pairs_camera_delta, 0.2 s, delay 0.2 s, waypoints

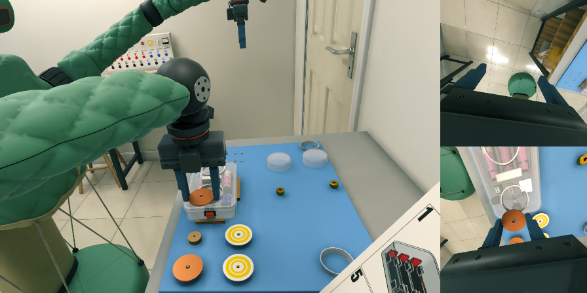R -37 90 516, 11 87 48, 99 -6 -10, 48. L 79 -376 968, 11 87 48, -4 48 -87, 110. Base. Camera 402, -11 -87 -48

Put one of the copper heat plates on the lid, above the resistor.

R: position x=+14 y=-15 z=+35 rotation rx=+0.0 ry=+0.1 rz=-0.2 grip=-10 | L: position x=+0 y=+0 z=+1 rotation rx=+0.0 ry=+0.1 rz=+0.0 | base forward=+0 left=+1 turn_left=+0.0
